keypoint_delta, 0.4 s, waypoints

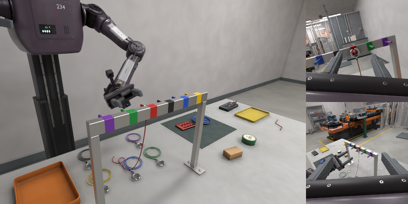R -396 -12 460, 98 17 -5, -5 4 -100, 110. L -68 193 527, 44 -22 -87, -81 33 -49, 64. Camera 492, 1 36 93, 100 -3 0

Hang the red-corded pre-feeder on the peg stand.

R500500500 L483504524499498501499499501
